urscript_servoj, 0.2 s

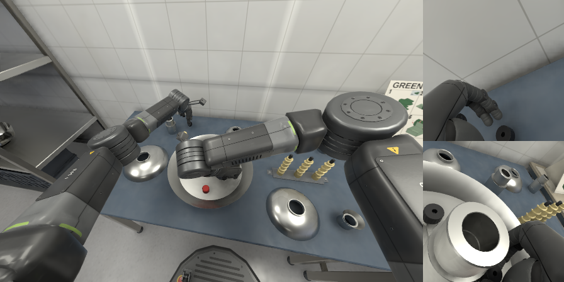R joints 105 -2 -103 106 76 -108 152, 402 29 110, 1 0 -100, 69 -73 0, 14, tips 14 33 124, 24 59 124, 5 65 126, -10 43 56, -22 42 51. L joints 82 22 -72 42 48 -56 41, 752 264 41, 0 0 -100, -97 -25 0, 33, tips 15 -23 124, 24 -71 126, 6 -71 125, -10 -41 66, -21 -39 59. Torso joints 194. Base. Head 10 39. Camera 152 17 556, 66 13 -74, 17 -98 -2
servoj([1.8398, -0.0278, -1.8004, 1.8458, 1.3215, -1.8902, 2.6571]) # right
rq_move(218) # right
set_thumb([0.014, 0.033, 0.124]) # right
set_index([0.024, 0.059, 0.124]) # right
set_middle([0.005, 0.065, 0.126]) # right
set_ring([-0.010, 0.043, 0.056]) # right
set_little([-0.022, 0.042, 0.051]) # right
servoj([1.4313, 0.3803, -1.2536, 0.7306, 0.8359, -0.9812, 0.7105]) # left
rq_move(168) # left
set_thumb([0.015, -0.023, 0.124]) # left
set_index([0.024, -0.071, 0.126]) # left
set_middle([0.006, -0.071, 0.125]) # left
set_ring([-0.010, -0.041, 0.066]) # left
set_little([-0.021, -0.039, 0.059]) # left
set_torso([0.194])
set_base([0.000, 0.000, 0.0000])
set_head([0.1751, 0.6818])

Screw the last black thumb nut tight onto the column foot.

servoj([1.8389, -0.0268, -1.7987, 1.8447, 1.3268, -1.8938, 2.6631]) # right
rq_move(254) # right
set_thumb([0.025, 0.064, 0.110]) # right
set_index([0.021, 0.049, 0.120]) # right
set_middle([0.005, 0.046, 0.117]) # right
set_ring([-0.011, 0.043, 0.056]) # right
set_little([-0.021, 0.041, 0.051]) # right
servoj([1.4079, 0.3607, -1.2514, 0.6876, 0.8268, -0.9413, 0.7027]) # left
set_little([-0.022, -0.039, 0.058]) # left
set_base([0.000, 0.000, 0.0005])
